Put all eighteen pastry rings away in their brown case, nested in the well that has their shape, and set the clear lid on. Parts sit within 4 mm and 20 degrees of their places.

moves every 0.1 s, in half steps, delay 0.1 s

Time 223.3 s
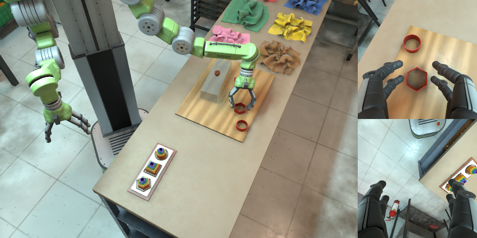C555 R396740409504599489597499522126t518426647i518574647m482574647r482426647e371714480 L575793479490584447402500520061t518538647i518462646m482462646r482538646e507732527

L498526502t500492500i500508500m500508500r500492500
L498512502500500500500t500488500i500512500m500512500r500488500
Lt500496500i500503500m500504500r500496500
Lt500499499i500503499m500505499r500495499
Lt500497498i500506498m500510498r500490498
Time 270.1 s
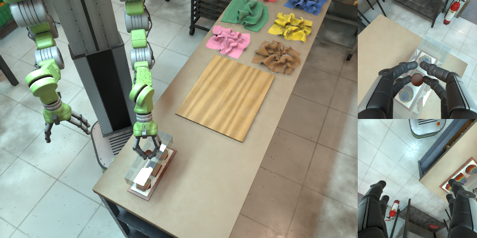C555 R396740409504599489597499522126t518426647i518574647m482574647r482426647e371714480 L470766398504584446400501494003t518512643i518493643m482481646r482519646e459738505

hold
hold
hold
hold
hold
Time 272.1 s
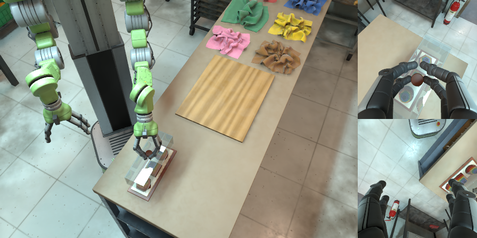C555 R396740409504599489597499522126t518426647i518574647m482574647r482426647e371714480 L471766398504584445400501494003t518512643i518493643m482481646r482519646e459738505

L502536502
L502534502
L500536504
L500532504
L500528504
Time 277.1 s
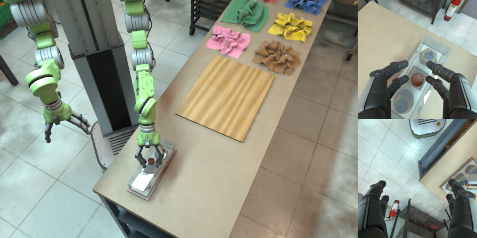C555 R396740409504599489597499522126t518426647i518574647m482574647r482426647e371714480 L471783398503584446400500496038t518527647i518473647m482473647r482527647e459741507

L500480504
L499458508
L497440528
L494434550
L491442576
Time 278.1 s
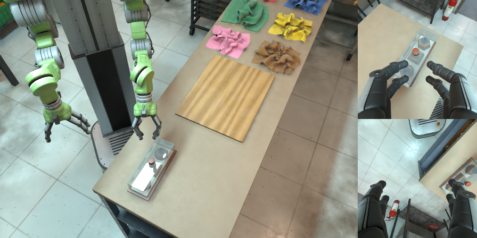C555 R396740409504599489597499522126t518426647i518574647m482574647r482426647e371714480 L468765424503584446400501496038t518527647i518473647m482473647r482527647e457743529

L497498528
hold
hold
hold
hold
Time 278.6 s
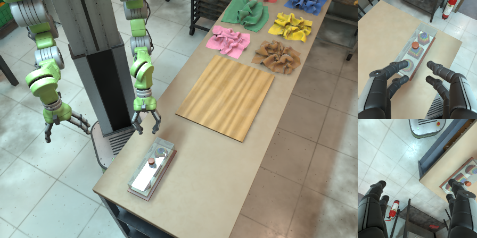C555 R396740409504599490597499522126t518426647i518574647m482574647r482426647e371714480 L468765428503584446400500496038t518527647i518473647m482473647r482527647e456743531

hold
hold
hold
hold
hold
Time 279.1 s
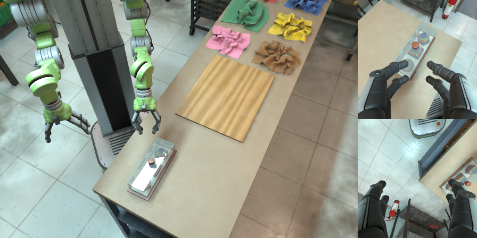C555 R396740409504599489597499522126t518426647i518574647m482574647r482426647e371714480 L468765428503584446400500496038t518527647i518473647m482473647r482527647e456743531

done
